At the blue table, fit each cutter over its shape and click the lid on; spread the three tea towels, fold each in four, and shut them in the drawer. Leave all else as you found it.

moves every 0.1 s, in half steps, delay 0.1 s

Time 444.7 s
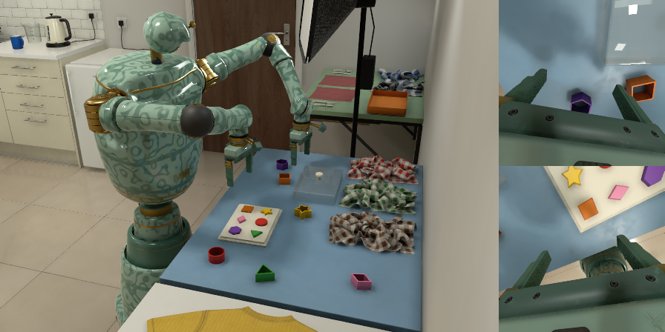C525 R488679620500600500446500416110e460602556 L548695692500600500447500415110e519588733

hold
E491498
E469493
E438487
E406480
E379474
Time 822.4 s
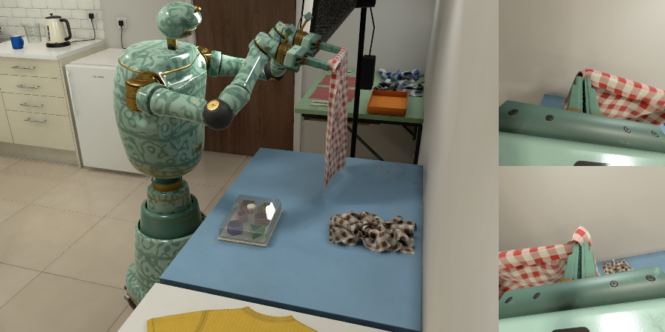C525 R560585623592524468467500406002e473610592 L580586680592524468467500406002e525619751

hold
hold
hold
hold
R504498498 L503498501500498500500
R510498497499500498500 L510498497
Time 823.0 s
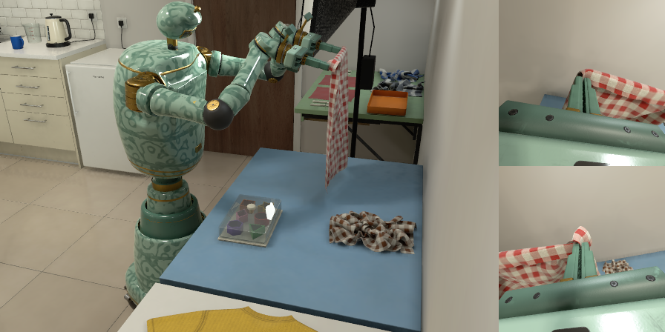C525 R560585623592524468467500406002e473610592 L580586680592524468467500406002e525619751

R519498493 L520498495501496497500
R529498490499500498500 L529498490501496497500
R537498488498500496500 L536498487499494498500
R542498486 L540498487498494496500e502484486
R544498485500500496500 L542496486498494496500
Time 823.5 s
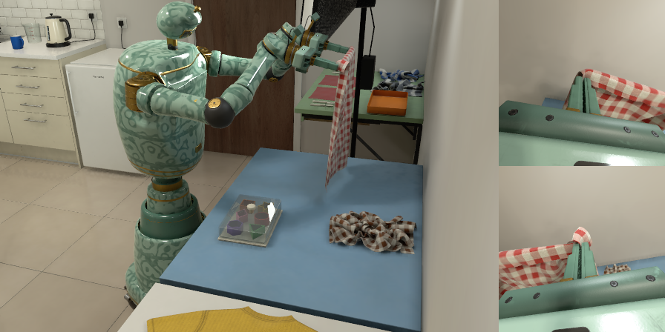C525 R568585621592523468467500406002e474610593 L587586677593523472471500404002e525618748

R542496486500500496500 L544496485498494496500
R542498486498500496500 L544496485500494496500
R545498487498500496500 L542498486500494496500
R545496487498500496500 L542498486498492496500
R543496488500500496500e510482515 L542496486498492496500
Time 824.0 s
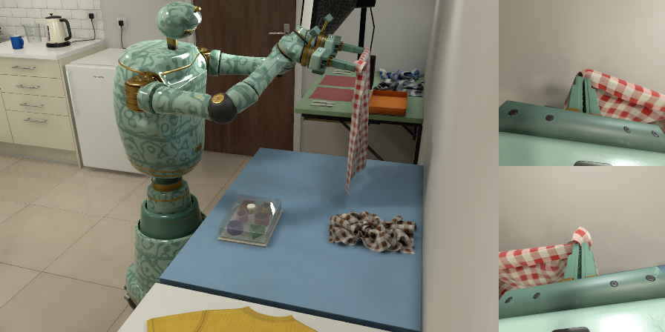C525 R580585617593520468467500406002e476607597 L600585673595520477477500403002e525613743

R542498486500500496500 L541498484500494496500
R544498485498500496500 L541496484500494496500
R543496488498500496500 L542496486499494498500
R543496488 L543496483499494498500
R543496488500500496500 L543498483498494496500
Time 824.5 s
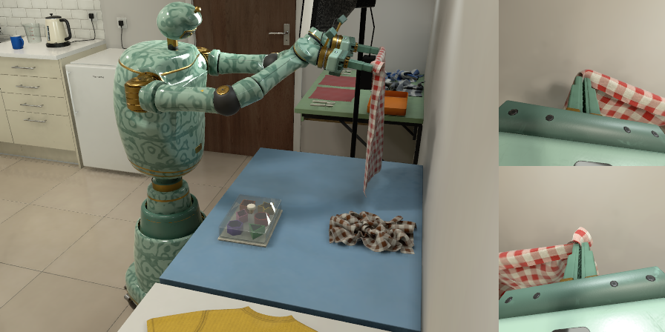C525 R593584613593517468467500406002e479603603 L612585669597517483483500401002e524608734

R543498488 L541498484500494496500
R537496488498500496500 L533498486500496496500
R527496491 L524496490499496498500
R516496496 L515496495499496498500
R508496498499500498500 L509496496
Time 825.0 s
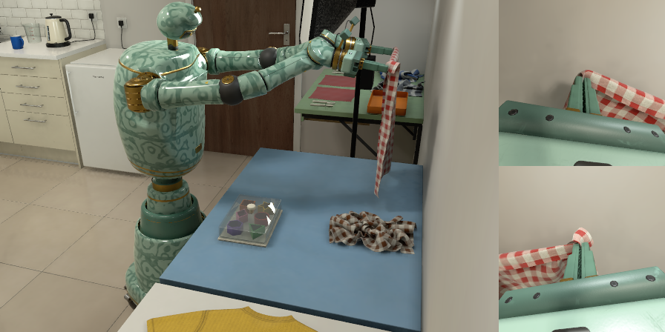C525 R603584609594514468467500406002e483598614 L622585665598515488488500401002e520600722

R504498498
hold
hold
hold
hold
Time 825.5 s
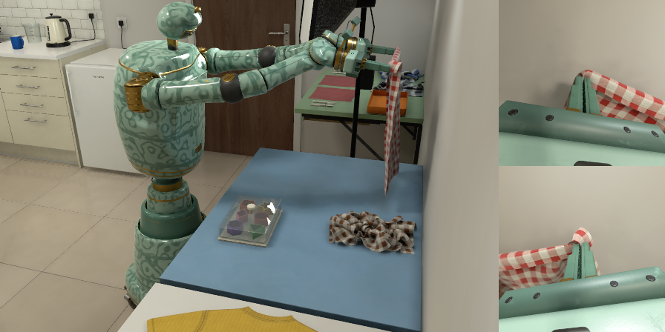C525 R603584609594514467467500406002e484597616 L623585665598514488488500401002e519598719

hold
hold
hold
hold
hold
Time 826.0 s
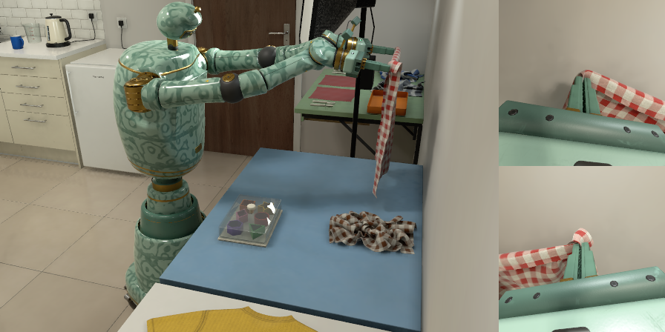C525 R603584609594514467467500406002e484597616 L623585665598514488488500401002e519598719

hold
hold
hold
hold
hold
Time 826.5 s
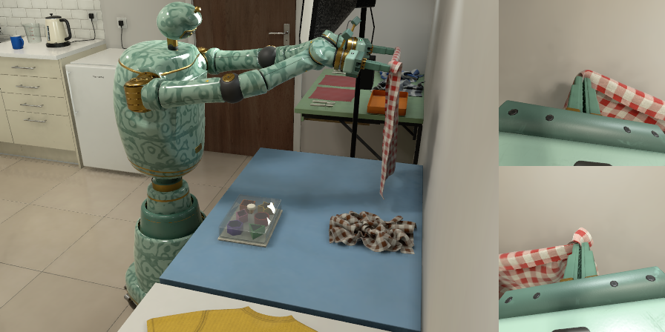C525 R603584609594514467467500406002e484597616 L623585665598514488488500401002e519598719

hold
hold
hold
hold
hold
